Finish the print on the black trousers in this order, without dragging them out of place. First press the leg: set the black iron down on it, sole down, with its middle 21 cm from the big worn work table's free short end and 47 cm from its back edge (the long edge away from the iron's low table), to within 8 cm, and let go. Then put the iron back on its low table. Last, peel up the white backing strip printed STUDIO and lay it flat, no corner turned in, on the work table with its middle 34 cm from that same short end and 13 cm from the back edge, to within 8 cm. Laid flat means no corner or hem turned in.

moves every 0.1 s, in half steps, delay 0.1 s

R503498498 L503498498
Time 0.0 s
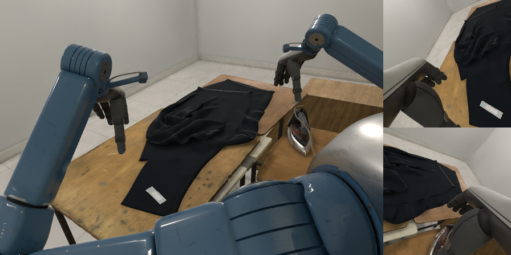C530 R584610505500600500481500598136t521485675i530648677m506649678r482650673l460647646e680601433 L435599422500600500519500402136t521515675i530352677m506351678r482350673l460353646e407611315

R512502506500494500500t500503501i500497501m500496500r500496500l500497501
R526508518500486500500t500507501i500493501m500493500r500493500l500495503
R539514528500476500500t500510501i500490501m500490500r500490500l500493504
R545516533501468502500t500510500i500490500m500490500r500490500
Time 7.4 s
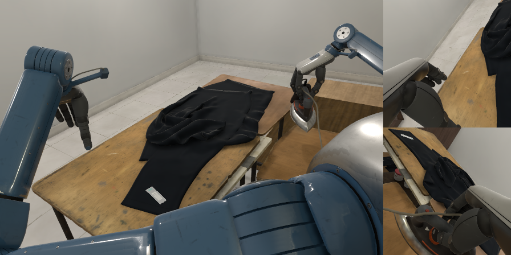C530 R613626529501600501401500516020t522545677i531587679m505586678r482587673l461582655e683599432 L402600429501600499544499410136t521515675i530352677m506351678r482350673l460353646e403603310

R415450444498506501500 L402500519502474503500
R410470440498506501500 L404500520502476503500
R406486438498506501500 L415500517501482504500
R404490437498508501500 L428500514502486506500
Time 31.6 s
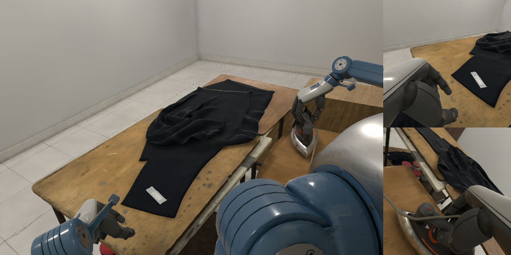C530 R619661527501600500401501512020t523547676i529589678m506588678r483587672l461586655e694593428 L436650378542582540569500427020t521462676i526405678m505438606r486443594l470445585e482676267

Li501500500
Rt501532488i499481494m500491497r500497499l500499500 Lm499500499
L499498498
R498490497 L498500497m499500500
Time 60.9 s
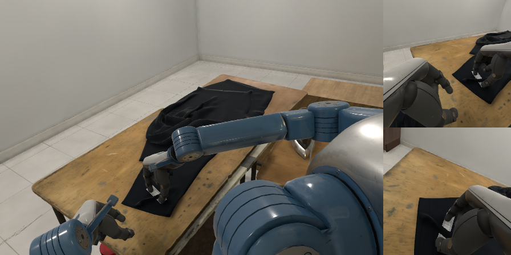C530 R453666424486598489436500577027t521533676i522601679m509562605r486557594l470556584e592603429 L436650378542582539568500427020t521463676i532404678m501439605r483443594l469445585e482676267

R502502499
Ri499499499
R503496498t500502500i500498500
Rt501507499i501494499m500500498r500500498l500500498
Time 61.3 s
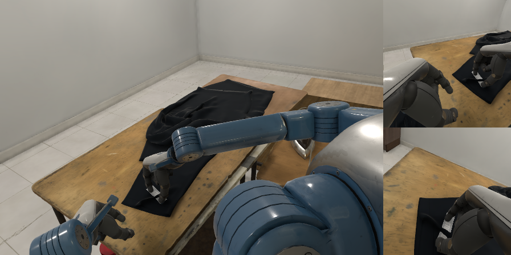C530 R452666424486598489436500577027t521533676i521601678m509562605r486557594l470556584e592604428 L436650378542582539568500427020t521463676i532404678m501439605r483443594l469445585e482676267

Rt501511498i501489498m500499495r500500496l501500496
R502498499t501511498i501488498r500500496
Rt500508498m500500495r500500496l501501496
Rt500506499i500494499m500500495r500500496l501501497
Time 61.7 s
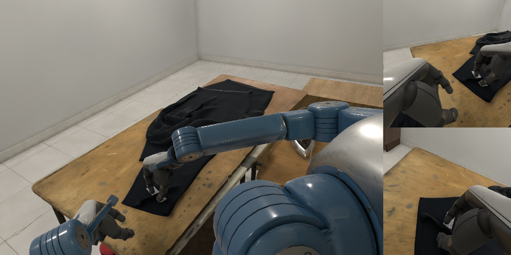C530 R453666424486598489436500577009t522544674i523589676m509561600r486557590l470556580e593604428 L436650378542582539568500427020t521463676i532404678m501439605r483443594l469445585e482676267

Rt499490502i498509502m500501503r500500503l500499503
Rt499487503i498512503m500499505r500500503l501498504
Ri499511502m500499505r500500503l500498504
Rt500495501m500500503r500500503l500500502
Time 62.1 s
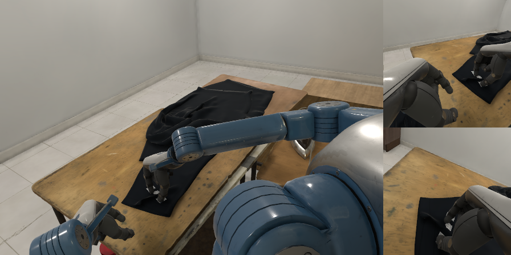C530 R453666424486598489436500577021t521536676i521597678m509561602r486557591l470555582e592604428 L436650378542582539568500427020t521463676i532404678m501439605r483443594l469445585e482676267

Rt500503500i500499500m500502503l500501502
Rt500508500i500495500
Rt500507500
Rt500505500i500494500
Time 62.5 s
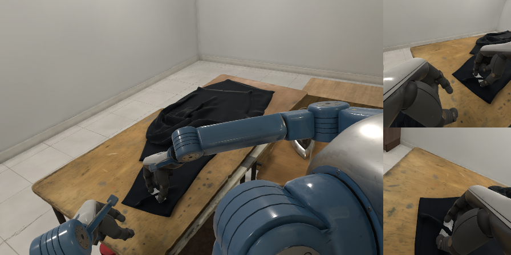C530 R453666424486598489436500577018t521539677i522596678m509562605r486557594l470556584e592604428 L436650378542582539568500427020t521463676i532404678m501439605r483443594l469445585e482676267

R502500499t500504500i500495500
R502498499t500504500i500494500
Rt500505500i500494500
Rt500505500i501494500
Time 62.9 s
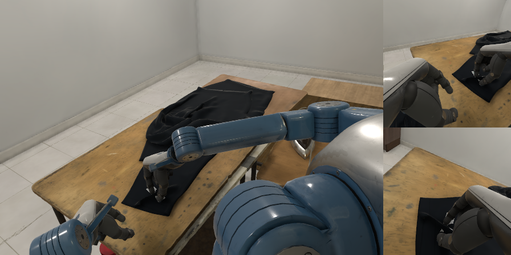C530 R453666424486598489436500577011t522544677i522590679m509562605r486557594l470556584e592604428 L436650378542582539568500427020t521463676i532404678m501439605r483443594l469445585e482676267

Rt500505500i501493500
Rt500506500i501493500
Rt499506499i500493499
Rt500506499i501492499
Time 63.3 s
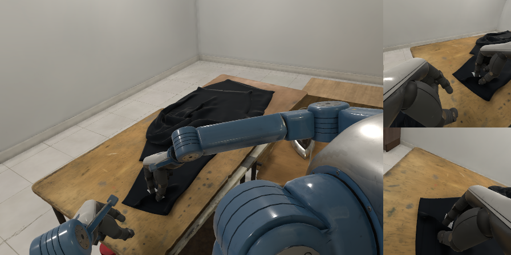C530 R452666424486598489436500577002t522549677i523583679m509562605r486557594l470556584e592604428 L436650378542582539568500427020t521463676i532404678m501439605r483443594l469445585e482676267

Rt500507499i501492499
Rt500504499i500496499
Rt500508497i501492497m500500498r500501498l500500498
Rt501512496i502488495m500499495r500500496l501500496
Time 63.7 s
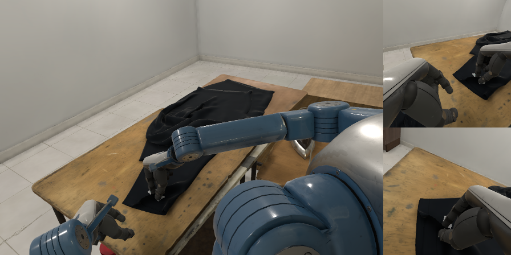C530 R452666424486598489436500577000t522553677i523578678m509562605r486557594l470556584e592604428 L436650378542582539568500427020t521463676i532404678m501439605r483443594l469445585e482676267

Rt501513496i502487495r500500496
Rm500500495r500500496l501501496
Ri502488496m500500495r499500496l501501496
Rr499500496
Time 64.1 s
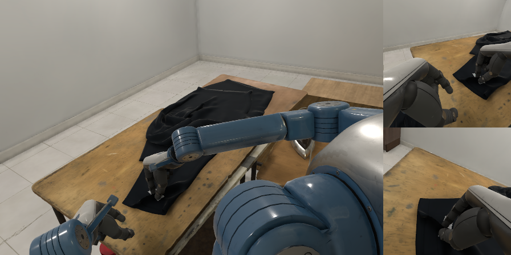C530 R453666424486598489436500577000t522555676i523577678m509562599r486557589l470556579e592604428 L436650378542582539568500427020t521463676i532404678m501439605r483443594l469445585e482676267

Rm500500496r500501496l500501497
Rm500500496r500501496l500501497
Rm500500496r500501496l500501497
Rm500500496r499501497l500501497
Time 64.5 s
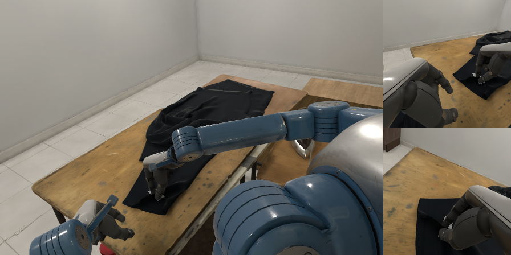C530 R453666424486598489436500577000t522555676i523577678m509562594r486558583l470558575e592604428 L436650378542582539568500427020t521463676i532404678m501439605r483443594l469445585e482676267

Rm500501497r499501497
Rm500501497r500502498l500501498
Rm500502498l500501499
Rr500502499
Rr499502499
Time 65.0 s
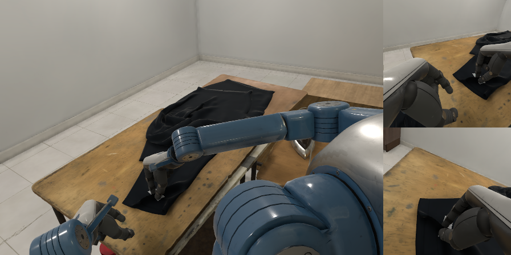C530 R453666424486598489436500577000t522555676i523577678m509564589r486560579l469560572e592604428 L436650378542582539568500427020t521463676i532404678m501439605r483443594l469445585e482676267

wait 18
Rt501509497i502491497m500499502r500500502l501499502
Rt500501499i500500499m500498507r500496504l501498505
Rt500494500i499508500m499499509r501495509l501498507
Rt499492501i498509500m499499512r500498507l501497509
R502496499t500491501i499509501r500500505
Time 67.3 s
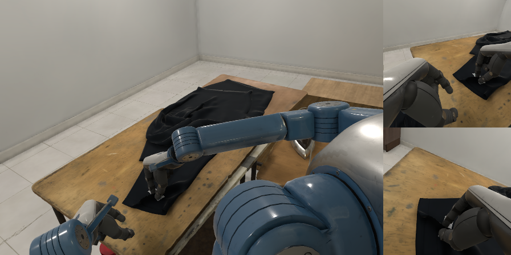C530 R453666424486598489436500577000t522554676i523579678m509562596r486557585l469557577e592604428 L436650378542582539568500427020t521463676i532404678m501439605r483443594l469445585e482676267

Rt500496501m500499505r500500503l501498504
Rt500498500m500500502r500500503l500500502
Ri499500500r500500503
R498494494t500501500m500500501r500500503
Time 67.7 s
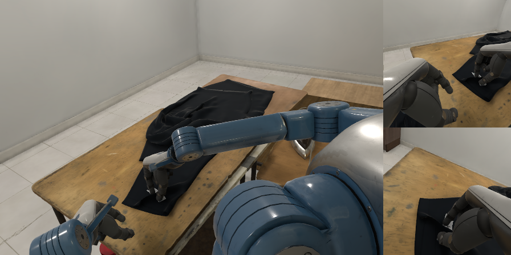C530 R452666424486598489436500577007t521546677i522587678m509562605r486557591l470555584e592604428 L436650378542582539568500427020t521463676i532404678m501439605r483443594l469445585e482676267

R490490487r500500502
R484490482
R481494482
R481498482
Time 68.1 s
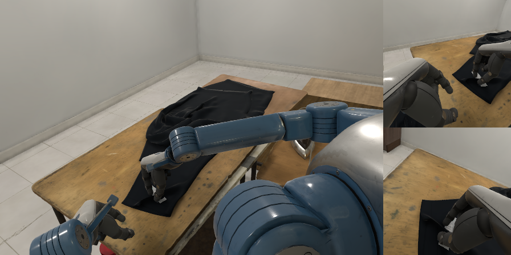C530 R450665422486598488436500576006t521547677i522587678m509562606r486557594l469555584e590603427 L436650378542582539568500427020t521463676i532404678m501439605r483443594l469445585e482676267

R481498482
R488498487
hold
hold
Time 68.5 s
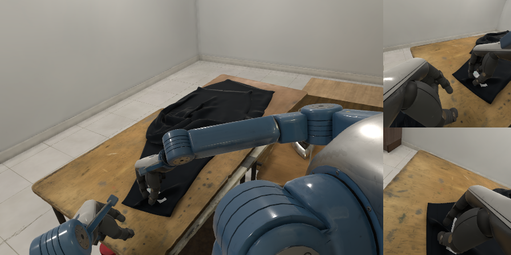C530 R446665419487598488436500577006t521547677i522587678m509562606r486557594l469555584e586604425 L436650378542582539568500427020t521463676i532404678m501439605r483443594l469445585e482676267

Rt500501500i500499500
Rt500505500i501495500
Rt500505500i501494500
Rt500505500i501494500
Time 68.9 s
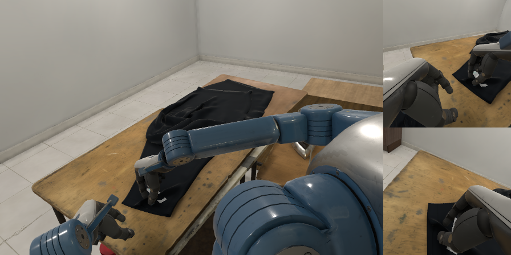C530 R446665419486598489436500577004t521548677i522585678m509562606r486557594l469555584e586604425 L436650378542582539568500427020t521463676i532404678m501439605r483443594l469445585e482676267

Rt500505500i501494500
Rt500505500i501494500
Rt500505500i501494500
Rt500505500i501494499
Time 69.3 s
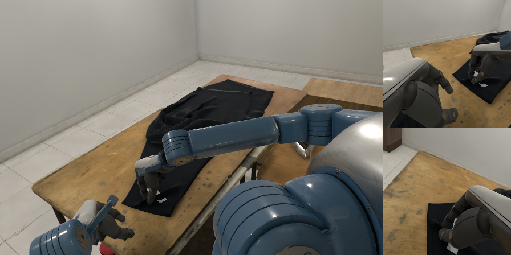C530 R446665419486598489436500577000t522555677i524578679m509562606r486557594l469555584e586604425 L436650378542582539568500427020t521463676i532404678m501439605r483443594l469445585e482676267

Rt500507499i501493498
Rt500505499i500496499
Rt500509497i501489497m500500498r500501499l501500499
Rt501515495i502483495m500499495r500500496l501501496
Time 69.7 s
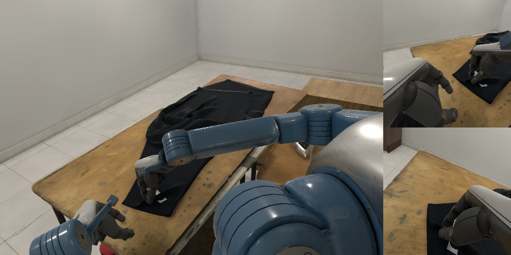C530 R446665419486598489436500577000t521556678i523577680m509562606r486557594l469555584e586604425 L436650378542582539568500427020t521463676i532404678m501439605r483443594l469445585e482676267

Rt501520493i503479493r500500496
Rt502520493m500500495r500500496l501501496
Rm500500495r500500496l501501497
Rr500500496l501501497
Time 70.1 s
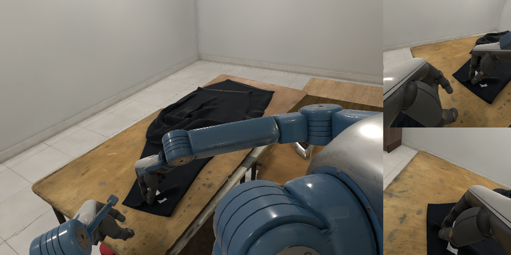C530 R446665419486598489436500577000t521555678i523575679m509561600r486557589l470557580e586604425 L436650378542582539568500427020t521463676i532404678m501439605r483443594l469445585e482676267

Rm500500496r500501496l500501497
Rm500500496r500501496l500500497
Rm500500496r499501496l500501497
Rm500501496r499501496l500501497
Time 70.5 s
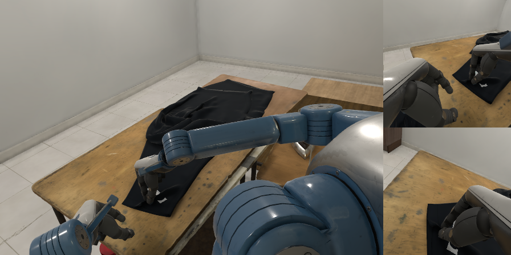C530 R446665419486598489436500577000t521554678i523575679m509561594r487558584l470558576e586604425 L436650378542582539568500427020t521463676i532404678m501439605r483443594l469445585e482676267

hold
Rm500502498r500502498l500501498
Rm500502498
Rr500502499
Rr499502499
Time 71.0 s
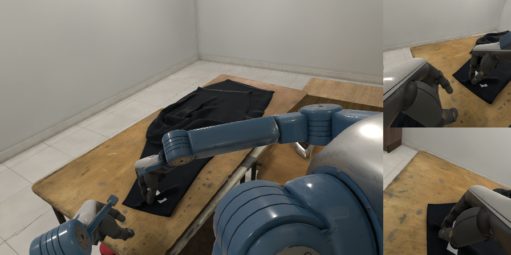C530 R446665419486598489436500577000t521555678i523575679m509564589r486560580l469560572e586604425 L436650378542582539568500427020t521463676i532404678m501439605r483443594l469445585e482676267

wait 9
Ri503482493
Rt501511496i502491497m500499504r500499502l501499502
Rt500494499i499508500m500498510r500497509l502497507
Rt500482499i498519499m500499510r500498508l501497510
Rt500480499i498522499m500500505r500498510l501498508
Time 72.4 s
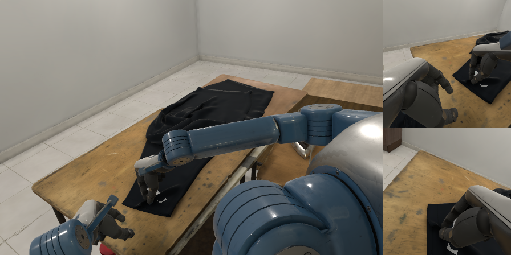C530 R446665419486598489436500577000t521555677i523576679m509563594r486559583l470558575e586604425 L436650378542582539568500427020t521463676i532404678m501439605r483443594l469445585e482676267

Rt500487500i499515499m500500503r500499507l500499506
Rm500500503r500499504l500500503
Ri499500500m500500503r500500502l500500501
Rm500500503
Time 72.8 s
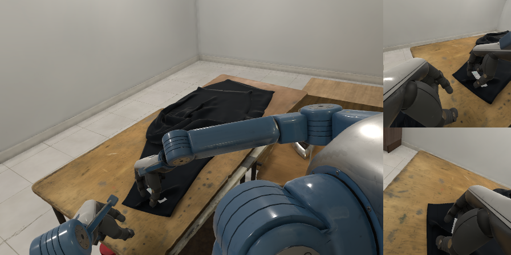C530 R446665419486598489436500577022t521536676i522597678m509562601r486557593l470556584e586604425 L436650378542582539568500427020t521463676i532404678m501439605r483443594l469445585e482676267

R502498499m500500503
R502500499
R503502498m500500502
R503502498
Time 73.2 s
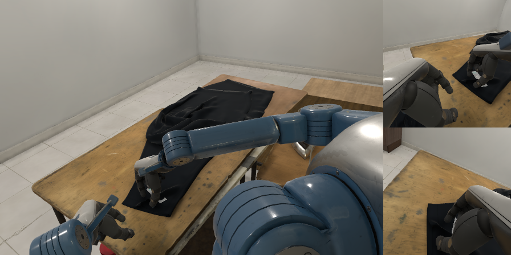C530 R446666419486598489436500577022t521536677i521597678m509562604r486557594l470556584e586604425 L436650378542582539568500427020t521463676i532404678m501439605r483443594l469445585e482676267

hold
R502498499
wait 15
Rt500499500
hold
hold
hold
hold
hold
hold
Rt500500501
hold
hold
Rt500502500i501500500
Rt500506499i500497500
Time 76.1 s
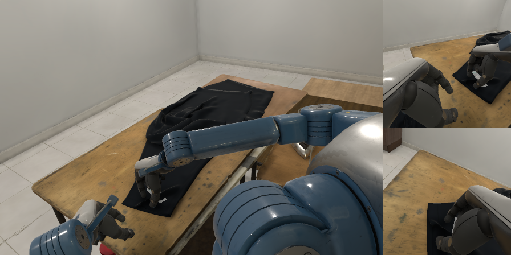C530 R446666419486598488436500577022t521536677i521597678m509562605r486557594l470556584e586604425 L436650378542582539568500427020t521463676i532404678m501439605r483443594l469445585e482676267

Rt500507499i500496500
Rt500506499i500496500
Rt500504500i500495500
Rt500503500i500495500
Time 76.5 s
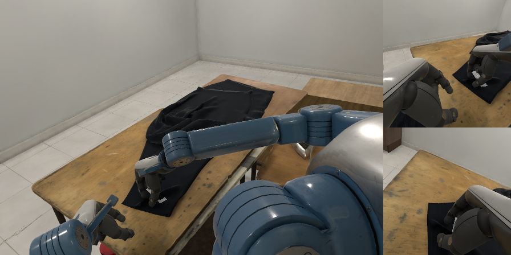C530 R446666419486598489436500577014t521543676i522594678m509562605r486557594l470556584e586604425 L436650378542582539568500427020t521463676i532404678m501439605r483443594l469445585e482676267

Rt500503500i500495500
Rt500504500i501494500
Rt500504500i501494500
Rt500504500i501494500
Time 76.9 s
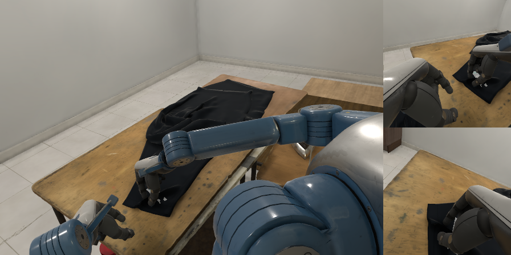C530 R446666419486598489436500577007t522547677i522587678m509562605r486557594l470556584e586604425 L436650378542582539568500427020t521463676i532404678m501439605r483443594l469445585e482676267

Rt500504500i500494500
Rt499504500i500494500
Rt499504500i500494500
Rt500505500i501493500
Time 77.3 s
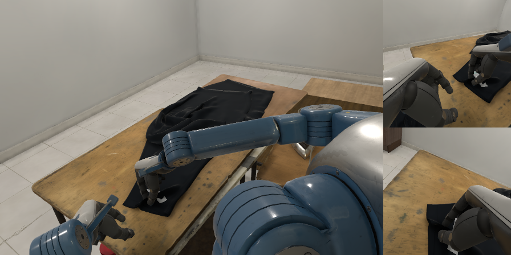C530 R446666419486598489436500577000t521551677i523581679m509562605r486557594l470556584e586604425 L436650378542582539568500427020t521463676i532404678m501439605r483443594l469445585e482676267

Rt500505500i501493499
Rt500505500i501492498
Rt500505500i501493498
Rt500507499i500497499
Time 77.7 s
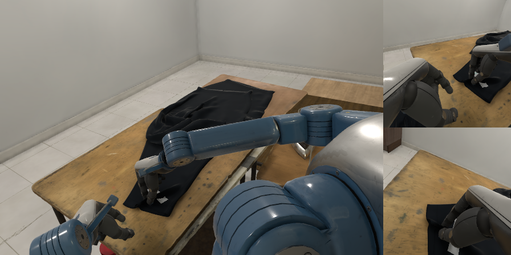C530 R446666419486598489436500577000t521555677i523576679m509562605r486557594l470556584e586604425 L436650378542582539568500427020t521463676i532404678m501439605r483443594l469445585e482676267

Rt500506498i501493498r500500499
Rt501511496i502487496m500500496r500501497l501500497
Rt501515495i503482494m500499495r500500496l501501496
Rm500500495r500500496
Rm500500495r500500496l501501496
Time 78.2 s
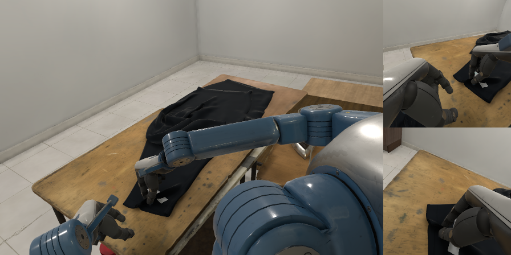C530 R446666419486598489436500577000t521555677i523576679m509562602r486558591l470556582e586604425 L436650378542582539568500427020t521463676i532404678m501439605r483443594l469445585e482676267

Rm500500496r500500496
Rm500500496r500501496l500501497
Rm500500496r500501496l500501497
Rm500500496r500501496l500501497
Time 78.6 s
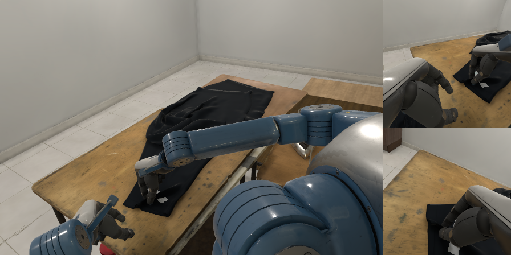C530 R446666419486598489436500577000t521556677i523576679m509562596r486558586l470557578e586604425 L436650378542582539568500427020t521463676i532404678m501439605r483443594l469445585e482676267

Rm500500496r500501496l500501497
Rm500501496l500501497
Rr499502498
Rm500502498r499502498
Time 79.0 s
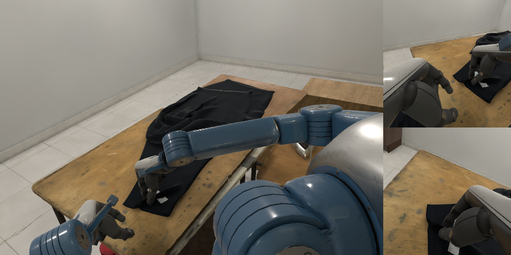C530 R446666419486598489436500577000t521556677i523576679m509562591r486559581l469559574e586604425 L436650378542582539568500427020t521463676i532404678m501439605r483443594l469445585e482676267

hold
Rr500501499
Rr500501499
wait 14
R502488499
R503476500
R505468504496496505500e510488510
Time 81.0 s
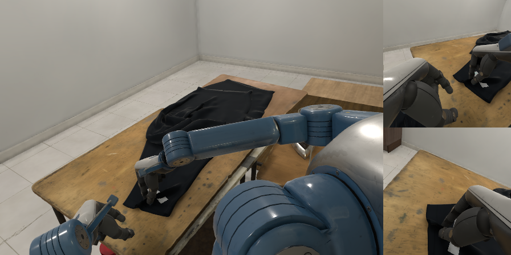C530 R446665419486598489436500577000t521555677i523576679m509564589r486561579l469559572e586604425 L436650378542582539568500427020t521463676i532404678m501439605r483443594l469445585e482676267

R508466507492492509500
R508468511485488514500
R508470514480484517500
R509472516480484520500e546500521
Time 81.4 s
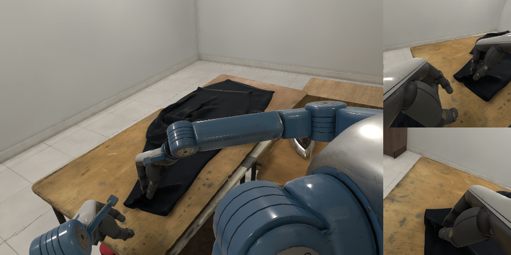C530 R447659420482597483432500573000t521556677i523576679m509564589r486561579l469559572e591603428 L436650378542582539568500427020t521463676i532404678m501439605r483443594l469445585e482676267

R510472517482484519500e545484523
R512470519483486518500e537488519
R510474517485490514500
R507484512492494509500
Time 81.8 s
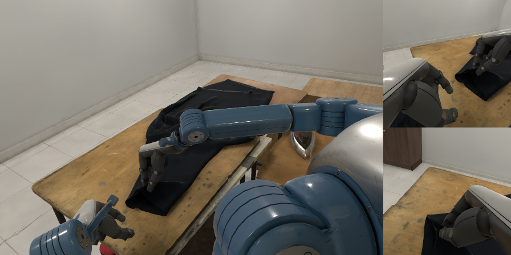C530 R448653423473591468424500565000t520556677i523576679m509564589r486561579l469559572e600601432 L436650378542582539568500427020t521463676i532404678m501439605r483443594l469445585e482676267

Rt503515495
hold
hold
hold
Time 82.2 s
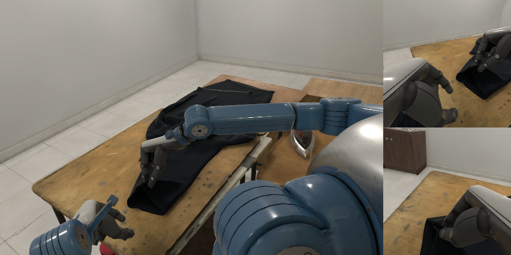C530 R448652425471589464422500563000t519556677i523575679m509564589r486561579l469559572e602602433 L436650378542582539568500427020t521463676i532404678m501439605r483443594l469445585e482676267

hold
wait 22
R506496508495496504500e505492504 L504506509
R510496520489490506500e510488507 L507514522
R514494532486486508500e516488508 L509522536
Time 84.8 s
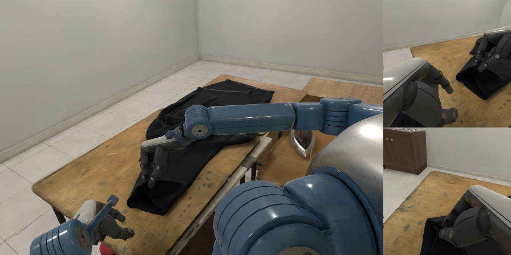C530 R448652425470588463422500562000t519556677i523575679m509564589r486561579l469559572e603601433 L436651379542582539568500427020t521463676i532404678m501439605r483443594l469445585e482676267

R514494532483484510500e514506502 L509526541
R515494534481484512500e509514498 L509526541
R514494532481484512500e502516496 L509524538
R513494530484486512500e494516495 L509518531501500502500
